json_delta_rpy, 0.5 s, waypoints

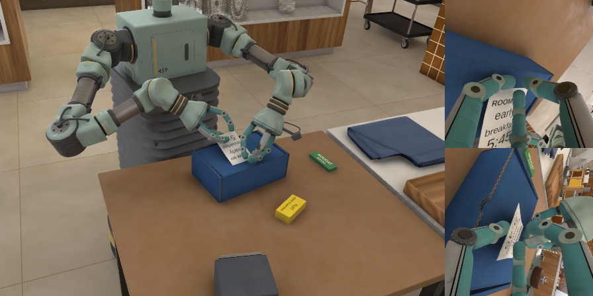R 474 -16 135, 55 67 -50, 71 -5 71, 26, tips 0 -21 147, 18 11 146, -18 11 147. L 581 2 111, 12 -59 -80, 83 -38 41, 12, tips 0 14 146, 12 -7 147, -12 -7 146. Base. Camera 1369 -632 815, -69 47 -56, 54 84 4

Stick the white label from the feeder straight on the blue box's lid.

{"right": {"position": {"x": 1.9, "y": 0.2, "z": -0.5}, "index": {"index_x": 0.2, "index_y": 0.0, "index_z": 0.0}, "middle": {"middle_x": -0.1, "middle_y": 0.3, "middle_z": 0.0}}, "left": {"position": {"x": -8.6, "y": -5.2, "z": 9.0}, "rotation": {"roll": -0.3, "pitch": -0.2, "yaw": 2.1}, "grip": 0.17, "thumb": {"thumb_x": 0.0, "thumb_y": -0.6, "thumb_z": -0.2}, "index": {"index_x": 16.4, "index_y": -5.4, "index_z": 5.0}, "middle": {"middle_x": -0.3, "middle_y": -0.1, "middle_z": 0.1}}, "base": {"forward": -0.1, "left": -0.2, "turn_left": 0.0}}
